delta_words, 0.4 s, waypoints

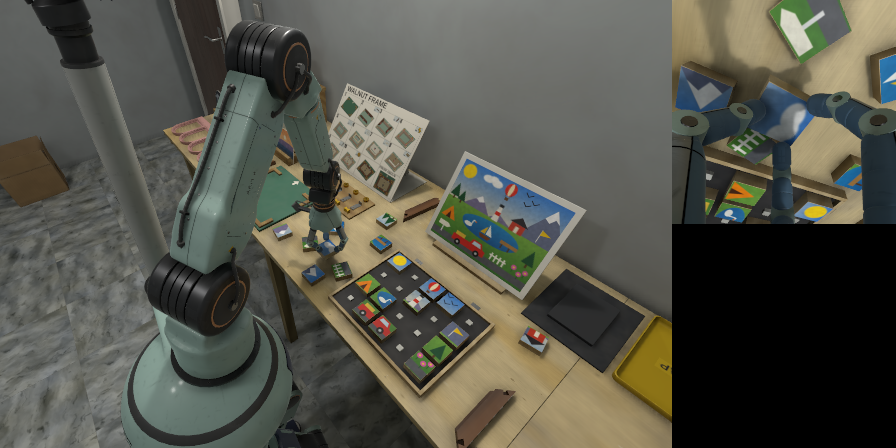R -51 744 704, 0 100 1, 82 -1 57, 43, tips 0 -26 146, 28 14 147, -28 14 146. Base. Camera 805, -2 69 73, 100 4 0

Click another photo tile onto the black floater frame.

R right 147 up 18 near 54 ccw 2 close 15t500504499i488496496m513495496 B500500500
